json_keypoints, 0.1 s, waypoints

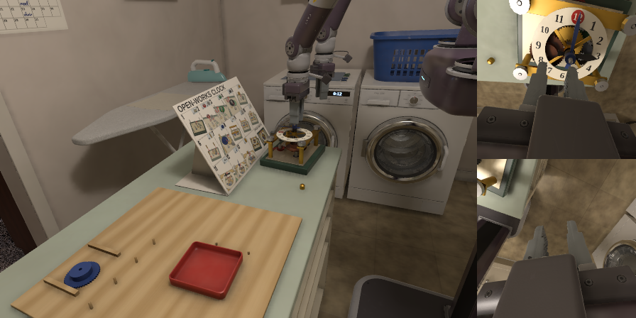R 454 -280 183, 0 0 -100, 59 -81 0, 29. L 480 -49 160, 0 0 -100, -7 -100 0, 27. Base. Camera 208 851 478, 44 -78 -44, -89 -46 -6
{"right": {"points": [453.5, -280.0, 302.5, 439.1, -259.7, 182.6, 468.3, -299.5, 182.5]}, "left": {"points": [480.0, -49.0, 279.8, 478.6, -71.9, 159.7, 482.0, -25.5, 159.9]}, "base": [0.0, 0.0, 0.000]}

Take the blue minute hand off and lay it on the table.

{"right": {"points": [453.1, -278.8, 302.8, 438.9, -258.9, 182.7, 468.0, -298.8, 182.8]}, "left": {"points": [485.8, -63.3, 279.9, 484.8, -87.0, 160.0, 488.7, -40.5, 159.8]}, "base": [0.0, 0.1, 0.000]}
